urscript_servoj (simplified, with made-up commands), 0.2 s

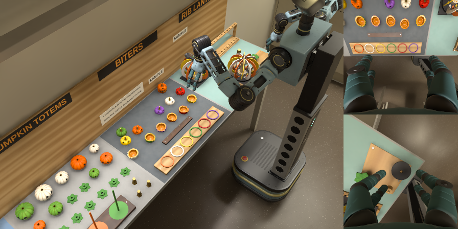R joints 83 93 -112 136 69 -70 -164, 294 -322 81, 0 0 -100, -86 -51 0, 60, tips 19 -38 131, 19 39 131, -19 38 131, -19 -38 131. L joints -63 84 90 112 98 -116 107, 338 457 340, 0 0 -100, 0 -100 0, 112, tips 19 66 131, 19 -66 131, -19 -66 131, -19 66 131. Torso joints 738. Base. Camera -385 1499 1514, 44 -50 -75, -76 -64 -2
right: servoj([1.4533, 1.6219, -1.9586, 2.3784, 1.1969, -1.2246, -2.8611])
right: rq_move(118)
right: set_thumb([0.019, -0.038, 0.131])
right: set_index([0.019, 0.039, 0.131])
right: set_middle([-0.019, 0.038, 0.131])
right: set_ring([-0.019, -0.038, 0.131])
left: servoj([-1.0977, 1.4582, 1.5661, 1.9536, 1.7066, -2.0167, 1.8720])
left: rq_move(0)
left: set_thumb([0.019, 0.066, 0.131])
left: set_index([0.019, -0.066, 0.131])
left: set_middle([-0.019, -0.066, 0.131])
left: set_ring([-0.019, 0.066, 0.131])
set_torso([0.738])
set_base([0.000, 0.000, 0.0000])

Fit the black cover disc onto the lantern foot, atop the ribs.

right: servoj([1.4290, 1.5987, -1.9807, 2.3518, 1.1673, -1.1860, -2.8509])
right: set_thumb([0.019, -0.038, 0.132])
right: set_index([0.019, 0.038, 0.131])
right: set_middle([-0.019, 0.037, 0.131])
right: set_ring([-0.019, -0.037, 0.131])
